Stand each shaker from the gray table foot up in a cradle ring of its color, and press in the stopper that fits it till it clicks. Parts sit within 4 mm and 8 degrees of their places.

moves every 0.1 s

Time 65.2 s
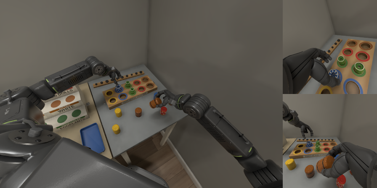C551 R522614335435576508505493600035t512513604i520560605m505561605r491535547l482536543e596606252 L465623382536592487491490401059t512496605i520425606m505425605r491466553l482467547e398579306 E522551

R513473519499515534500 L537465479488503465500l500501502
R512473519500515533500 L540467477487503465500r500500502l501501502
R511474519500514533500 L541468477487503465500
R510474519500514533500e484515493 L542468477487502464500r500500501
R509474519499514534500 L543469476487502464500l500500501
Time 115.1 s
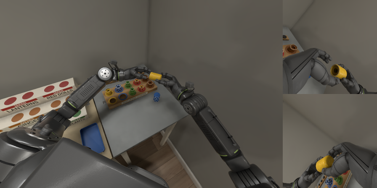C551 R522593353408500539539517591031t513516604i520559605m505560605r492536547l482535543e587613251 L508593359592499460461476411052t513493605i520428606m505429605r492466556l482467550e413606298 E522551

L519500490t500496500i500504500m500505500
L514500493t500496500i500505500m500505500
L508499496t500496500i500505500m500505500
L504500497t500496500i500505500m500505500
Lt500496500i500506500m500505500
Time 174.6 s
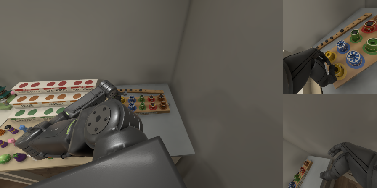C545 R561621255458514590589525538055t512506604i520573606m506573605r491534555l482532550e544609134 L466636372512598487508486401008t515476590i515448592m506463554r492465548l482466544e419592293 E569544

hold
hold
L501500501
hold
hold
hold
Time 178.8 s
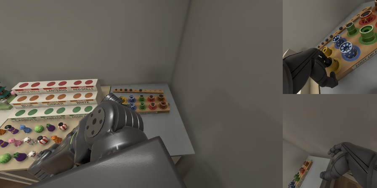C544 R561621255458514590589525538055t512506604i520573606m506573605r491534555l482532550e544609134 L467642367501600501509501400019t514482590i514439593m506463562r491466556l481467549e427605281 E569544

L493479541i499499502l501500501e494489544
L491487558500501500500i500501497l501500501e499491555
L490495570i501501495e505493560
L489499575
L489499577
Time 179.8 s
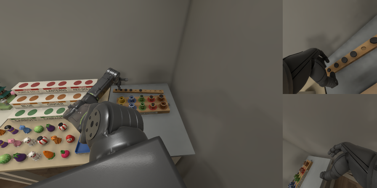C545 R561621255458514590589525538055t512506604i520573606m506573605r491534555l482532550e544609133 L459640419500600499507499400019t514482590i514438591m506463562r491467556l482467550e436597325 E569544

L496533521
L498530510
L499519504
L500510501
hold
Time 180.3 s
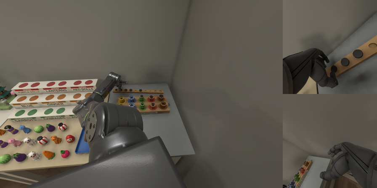C545 R561622255458514590589525538055t512506604i520573606m506573605r491534555l482532550e544609133 L458651425500600500507500400019t514482590i514438591m506463562r491467556l482467550e442599329 E569544

hold
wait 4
L500498498
hold
hold
hold
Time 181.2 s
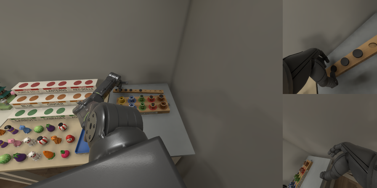C545 R561622255458514590589525538055t512506604i520573606m506573605r491534555l482532550e544609133 L458651425500600500507500400019t514482590i514438591m506463562r491467556l482467550e442599329 E569544

L500504499t500498500i500503500
L499509498t500495500i500505500
L499510498
L500507499i500505500
Li500505500
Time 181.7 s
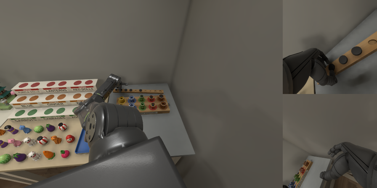C545 R561622255458514590589525538055t512506604i520573606m506573605r491534555l482532550e544609133 L458654425500600500508500400012t514478590i514444591m506463562r491467556l482467550e442600329 E569544

L500500499t500499500
Lt501498500i501505500
Lt501497500i501505500
Lt500496500i500499500
L500499499t500500499i500501500
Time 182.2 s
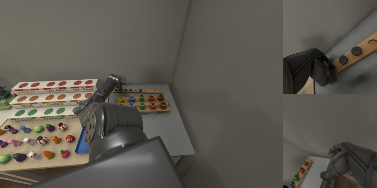C545 R561622255458514590589525538055t512506604i520573606m506573605r491534555l482532550e544609134 L458654425500600500507500400008t514475591i515447592m506463562r491467556l482467550e443600329 E569544

L500496499t500498499i500504498r500500499l500500499
L500491499i501506498m500500497r500500498l500500498e495495501
L501480496t501496499r500500497
L502469492499500499500t501494498i501505498l500500498
L503458483498500498500t501493497i501506497m500500497r500500498l501500498
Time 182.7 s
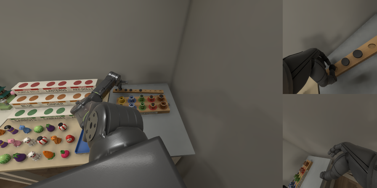C545 R561621255458514590589525538055t512506604i520573606m506573605r491534555l482532550e544609133 L458648423500600500508500400008t515476591i515449592m506463559r491467553l482467548e440598328 E569544

L505454473496500497500t500492497i501507497r500500498
L508460459495500496500m500500497r500500498l501499498
L510471447494500495500
L511483442493500494500m500500497r500500498l500500498
L511490442493501494500e483505463
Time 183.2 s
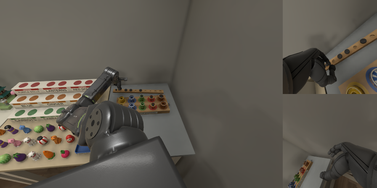C545 R561621255458514590589525538055t512506604i520573606m506573605r491534555l482532550e544609134 L462634405506600493508493401007t514476591i515449592m506463555r492467550l482466545e432598318 E569544

L510494449494501495500t501492496m500500498r500500498l500500498e486504468
L508498457495500496500e489503472
L506503469496500497500m500499499r500499498
L504507479
L503507489
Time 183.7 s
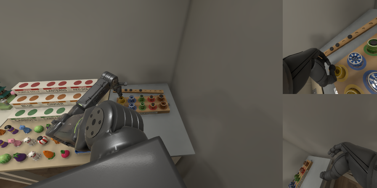C544 R561621255458514590589525538055t512506604i520573606m506573605r491534555l482532550e544609134 L465635391511599488507487401008t515476591i515449592m506462553r492466548l482466544e428600307 E569544

hold
L501501498499500499500
hold
hold
hold
L499505500499500498500
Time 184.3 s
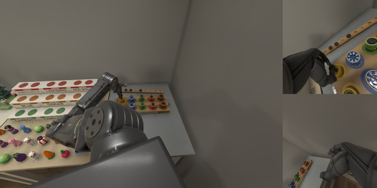C545 R561621255458514590589525538055t512506604i520573606m506573605r491534555l482532550e544609134 L465636390512598487506486401008t515476591i515449592m506462553r492466548l482466544e428600306 E569544

L498511501499500496500
L498514501
L499512500
L500509500
L500506500
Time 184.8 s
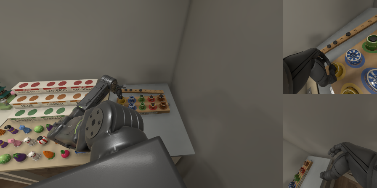C545 R561621255458514590589525538055t512506604i520573606m506573605r491534555l482532550e544609134 L465640390515598486506485401008t515476591i515449592m506462553r492466548l482466544e429602305 E569544

L499504501
L498503502
L499504501
L500504500
hold
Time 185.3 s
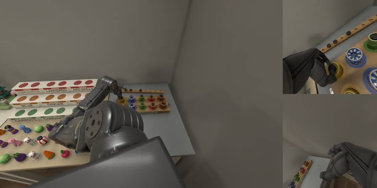C545 R561621255458514590589525538055t512506604i520573606m506573605r491534555l482532550e544609134 L464642391515598486506485401008t515476591i515449592m506462553r492466548l482466544e429602305 E569544

hold
hold
L501500498504500504500t500494497i501506497r500499499
L502500497508500507500t500498499i500502499r500499500
L502500497510500509500t500501500i500499500r500501500
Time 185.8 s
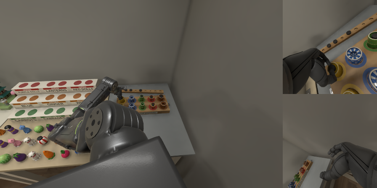C545 R561621255458514590589525538055t512506604i520573606m506573605r491534555l482532550e544609134 L464643391512599489506488401008t515476591i515449592m506462553r492465548l482466544e429603304 E569544

L502499497509500508500t500502500i500498500r500501500
L502498498506500505500t500503500i500497500
L501497499504500503500t500504500i500495500m500500501r500500501l500500501
L501496501t499504500i499493500m500501504
L500495502501500502500t499502500m500502506r500500504l500501504
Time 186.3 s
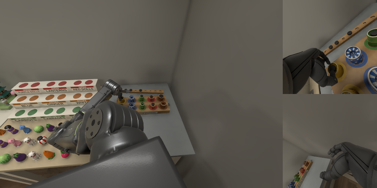C545 R561621255458514590589525538055t512506604i520573606m506573605r491534555l482532550e544609134 L465642391504600498507498400014t514480591i515444592m506463554r492466549l482466544e429604301 E569544

L501495506501500503500m500501506
L501497510501500503500m500500505
L501501510502500503500m500499504r500499503
L500504508r500499503l500500501
L500510503l500500501
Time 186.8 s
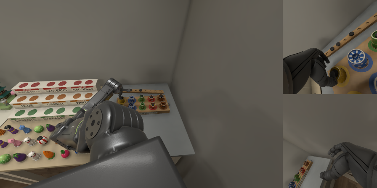C545 R561621255458514590589525538055t512506604i520573606m506573605r491534555l482532550e544609134 L465642394501600500507500400016t514481591i514440592m506463562r492466553l482467548e430604304 E569544

L500515501l500500501
L500520500r500501501l500500501
L500523500l500500501
L500523501t501501502
L499519502l501500501
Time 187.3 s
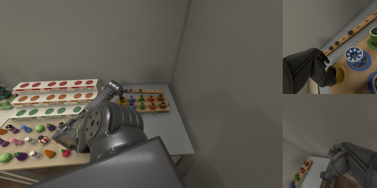C544 R561622256458513590589525538055t512506604i520573606m506573605r491534555l482532550e544609136 L465645396501600501507501400014t512478586i514440592m506463562r492466555l482467549e431606307 E569544

L498506503t503503505
L497492505t503504506
L494481513501499500500t503505506e494490507
L489474522t502505505
L480477537501498500500t500502502
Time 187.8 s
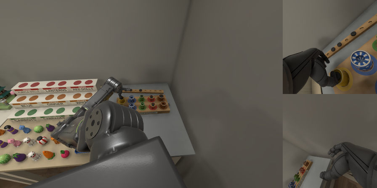C545 R561621255458514590589525538055t512506604i520573606m506573605r491534555l482532550e544609133 L463640397501600500507499400018t515482592i514440592m506463562r492467555l482467550e430603306 E569544

L471487550501497501500t499499499
L466498560501496501500
L465507562501496501500
L471520551501497500500
L479530536
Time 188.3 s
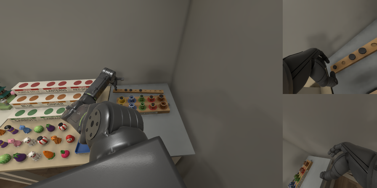C545 R561621255458514590589525538055t512506604i520573606m506573605r491534555l482532550e544609133 L451640419501600499512499401017t514481591i514440592m506463562r492467555l482467550e435597323 E569544

L488534520
L494530510501499501500
L497520504
hold
hold
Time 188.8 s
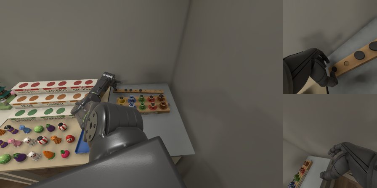C545 R561621255458514590589525538055t512506604i520573606m506573605r491534555l482532550e544609133 L448651425500600500513500401017t514481591i514440592m506463562r492467555l482467550e440598328 E569544

hold
hold
L500505498t500495500i501506500
L501510498
L501510498
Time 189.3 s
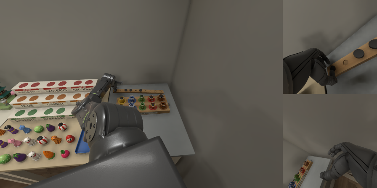C545 R561621255458514590589525538055t512506604i520573606m506573605r491534555l482532550e544609133 L448653425500600500513500401011t514477591i515445592m506463562r492467555l482467550e441599328 E569544

L501506498i500506500
Lt500499500i500506500
Lt500498500
Lt500497500i501506500
Lt500496500i500500499
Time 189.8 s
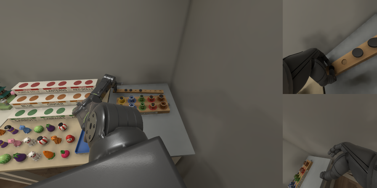C545 R561622255458514590589525538055t512506604i520573606m506573605r491534555l482532550e544609133 L448654425500600500513500401005t514475591i515451593m506463562r492467555l482467550e441600328 E569544

Lt500501500i500501499
Lt501498498i501504497m500500499
L500497499t501497498i501506498m500500497r500500498l500500498
L500491499
L503477496499502499500t500495498i501506498m500500497r500500497l500500498
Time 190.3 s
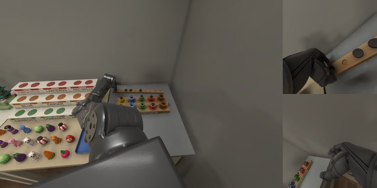C545 R561621255458514590589525538055t512506604i520573606m506573605r491534555l482532550e544609133 L448653425500600500513500401005t515475591i515452592m506463560r492467554l482467548e441599328 E569544

L508464492499504499500t500493497i501507497m500500497l500500498e485488495
L517453483497507498500t500492496i501508496r500500498
L528450474496509497500m500500497r500500498l500500498
L541460462495510497500
L551475453495511497500t501492496m500500498r500500498l501499498
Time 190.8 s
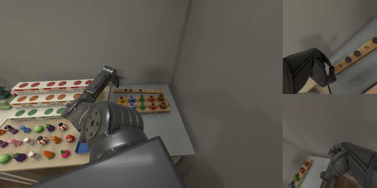C545 R561622255458514590589525538055t512506604i520573606m506573605r491534555l482532550e544609133 L458636416503600496502496400005t514475591i515452592m506463556r492467551l482467546e434596324 E569544

L557488447495510497500m500500498r500500498
L560493445496510497500e494508481
L561495445496510497500m500500498r500499498l500500498e493503486
L561495445496510497500e491494493
L560496445495510497500e494494497
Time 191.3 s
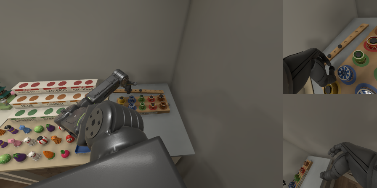C545 R561621255458514590589525538055t512506604i520573606m506573605r491534555l482532550e544609134 L482633394505599491488491401005t514475591i515452592m506463553r492466548l482466543e431597317 E569544

L557496447495509497500e495491503
L551497453495508497500i502509495m500499499r499499499l500499500e496488508
L543498461496507497500e499490510
L531502471497505498500
L521506481498504498500
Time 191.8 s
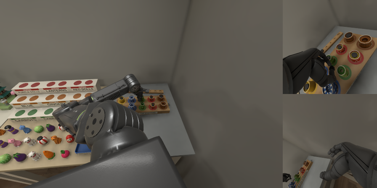C545 R561622255458514590589525538055t512506604i520573606m506573605r491534555l482532550e544609134 L500633377506599485479487403006t514475591i516452592m506462552r491465547l482465543e429594319 E569544

L511506489
hold
L502501498
hold
hold
hold
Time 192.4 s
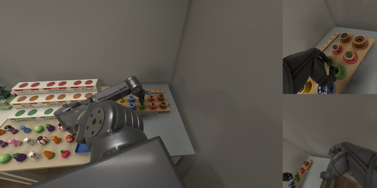C545 R561622255458514590589525538055t512506604i520573606m506573605r491534555l482532550e544609134 L502634375507598484477486404006t514475591i516452592m506462552r491465547l482465543e430595319 E569544

L500506499500499497500
L500512499501499495500
L500514499
L499513499
L499509500500500499500
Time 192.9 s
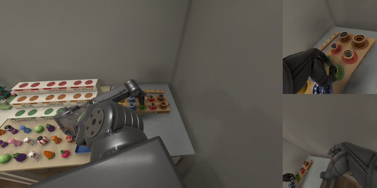C545 R561622255458514590589525538055t512506604i520573606m506573605r491534555l482532550e544609134 L503639375511598485477488403006t514475591i516452592m506462552r491465547l482465543e430597316 E569544

L499507501
L499504502
L499503502
L499503501
L500504499
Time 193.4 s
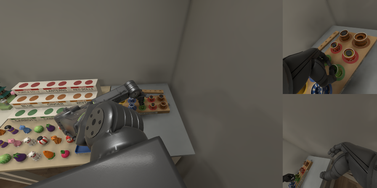C545 R561622255458514590589525538055t512506604i520573606m506573605r491534555l482532550e544609134 L502641376512598485477488403006t514475591i516452592m506462552r491465547l482465543e430598316 E569544

hold
Lt502492497r500499499
hold
hold
L500500498506500503500t500496498i500504498
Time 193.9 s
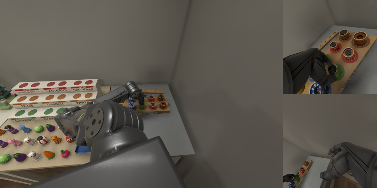C545 R561622255458514590589525538055t512506604i520573606m506573605r491534555l482532550e544609134 L502641376512598485477488403006t515475592i516452592m506462552r492464547l482465543e430598315 E569544

L501500497511500505500t499500499i500499500r500501500
L501500497514500506500t499501499
L502499497512500505500t499502500i500498500
L501498498508500503500t500503500i500497500
L500497498t500505500i499491500m500501503r500500502l500501502
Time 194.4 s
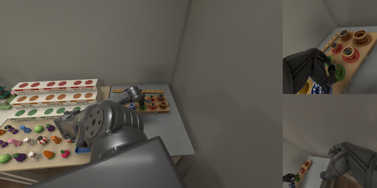C545 R561622255458514590589525538055t512506604i520573606m506573605r491534555l482532550e544609134 L502641375505600500477501403009t514478591i516450592m506462552r492465547l482465543e430600313 E569544

L499496497t499509500i498487500m500502506r500501503l500502504
L499494494500500502500i498488499m500501507r500501506l500501503
L497495488500500503500t500504500m500501506
L496497482500500504500m499500504l500500501e494496495
L496501481499500503500m499500503r500500502l500500501
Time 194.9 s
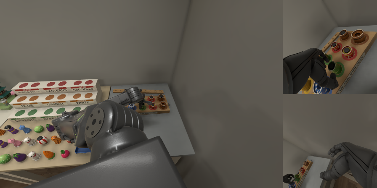C545 R561622255458514590589525538055t512506604i520573606m506573605r491534555l482532550e544609134 L501640371502600501477501403022t514485591i514437591m505464561r492466553l482467547e429599312 E569544

L496504485r500500502
L498510491499500501500l500500501
L499516496l500500501
L500520499r500500501l500500501
L500523499l500500501
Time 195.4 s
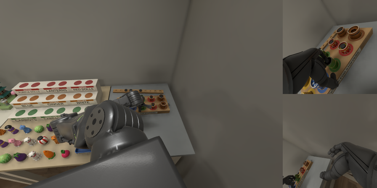C544 R561622255458514590589525538055t512506604i520573606m506573605r491534555l482532550e544609134 L501643370501600501477502403022t514485591i514437587m505464562r492466555l482467548e429600310 E569544

L500522499i499499504l501501502
L500518499
L500504499i499500509l501500501
L499491501496500502500e497492508
L495483511496499502500i499500510
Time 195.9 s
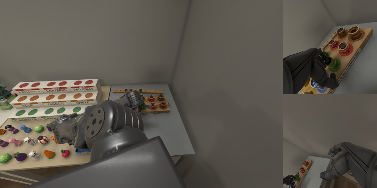C544 R561622255458514590589525538055t512506604i520573606m506573605r491534555l482532550e544609134 L501642369501600502478502403022t514485591i514437591m505464562r492466556l482467550e428600309 E569544

L489481525497498501500
L482484543499496501500
L476490556500494501500i500500498
L474495565500493500500i500501496e508490527
L472498570500493500500e511489530
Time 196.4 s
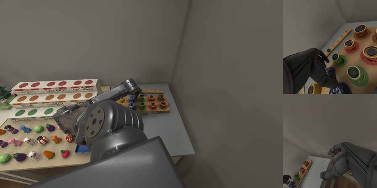C544 R561621255458514590589525538055t512506604i520573606m506573605r491534555l482532550e544609134 L493637388500600500484500401023t514485591i513437593m505464562r492466556l482467550e429596317 E569544

L471499571500493500500e513489532
L471500571501493500500i500500499e516489533
L472503569501493500500
L474509565501493500500
L479521551501494501500
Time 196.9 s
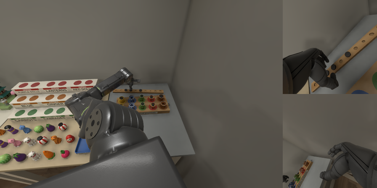C545 R561621255458514590589525538055t512506604i520573606m506573605r491534555l482532550e544609133 L482639417501600498494499400022t514485591i513437591m505464562r492466556l482467550e436591330 E569544

L485531535
L491533520502498501500
L495529510
L498518504
L499509500
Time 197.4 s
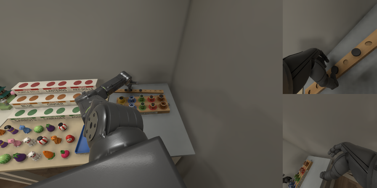C545 R561621255458514590589525538055t512506604i520573606m506573605r491534555l482532550e544609133 L479651424500600500496500400022t514485591i513437591m505464562r492466556l482467550e443593335 E569544

hold
hold
hold
L499505498t500497500i500503500
L500510496t500495500i500505500
L500511496t500495500
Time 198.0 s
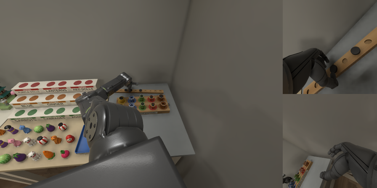C545 R561621255458514590589525538055t512506604i520573606m506573605r491534555l482532550e544609133 L478652424500600500496500400019t514483591i514439592m505464562r492466556l482467550e443594335 E569544

L500507497i500505500
Lt500498500i500505500
Lt500498500i500505500
Lt501498500i501505500
Lt501497500i500501500
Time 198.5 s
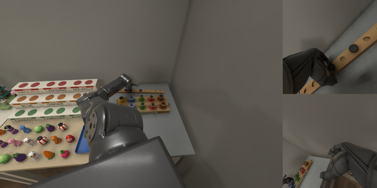C545 R561621255458514590589525538055t512506604i520573606m506573605r491534555l482532550e544609133 L478654423500600500496500400012t514479591i514445592m505464562r492466556l482467550e444595334 E569544

Lt501496500
Lt500499499i500503499
L500496499t500497498i501506498m500500498r500500498l500500499
L500491498t500498498l500500498
L501478495499500499500t500497499i501506498m501500497r500500497
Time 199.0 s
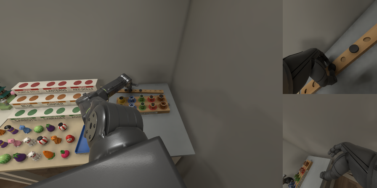C545 R561621255458514590589525538055t512506604i520573606m506573605r491534555l482532550e544609133 L478654423500600500496500400010t514477590i515446592m505464560r492466554l482467549e443595334 E569544

L501464489t500495499i501506498m501500497l500500498e484487495
L503453477497501498500t500495498r500500498l500500498
L505449463495501497500t500496498i501505498m500500497r500500498
L507459448493501496500t500495497i501506497r500500498l500500498
L508472439492501495500t500494497m500500497r500500498
